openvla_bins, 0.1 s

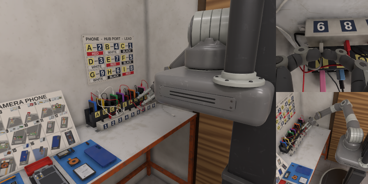R 101 57 1322, -42 68 60, -73 15 -67, 1, tips 0 -15 157, 30 126 155, 0 10 159, -30 126 156. Base. Camera 1267, -4 -96 -27

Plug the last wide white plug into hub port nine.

128 129 128 128 128 128 0 128 128 128 128 128 128 128 128 128 128 128 128 128 128 128
